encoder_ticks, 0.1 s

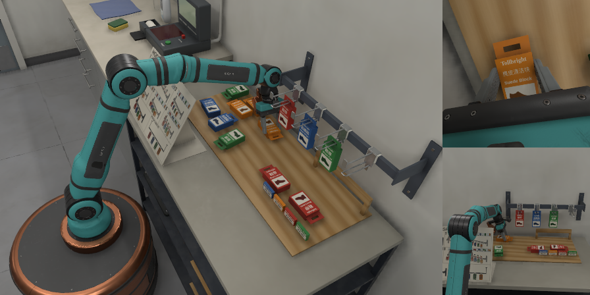R joints 22 21 85 -21 74 -86, 771 -372 35, -12 -32 -94, -94 35 0, 57. Base. Camera -208 -1056 1031, 51 51 -69, 72 -69 3
2300,2285,3020,1811,2889,1075,57,0,0,2048

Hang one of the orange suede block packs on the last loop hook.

2299,2281,3003,1814,2911,1074,49,0,0,2048
